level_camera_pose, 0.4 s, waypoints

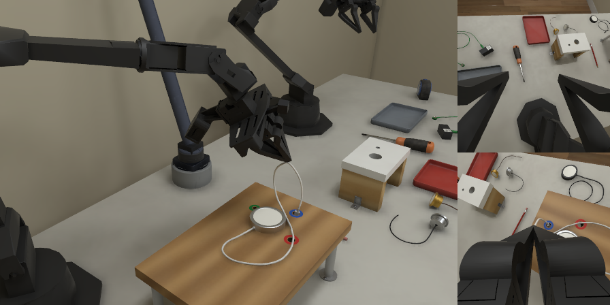R 91 322 595, 57 82 6, -18 20 -96, 0. L 380 226 1166, 29 79 -54, -80 -11 -59, 66. Camera 540, 0 47 88, 100 0 0
R523581399557582506482520404000 L595557541529579446420489441066

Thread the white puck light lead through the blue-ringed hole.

R522581399557582507482521404000 L595557542
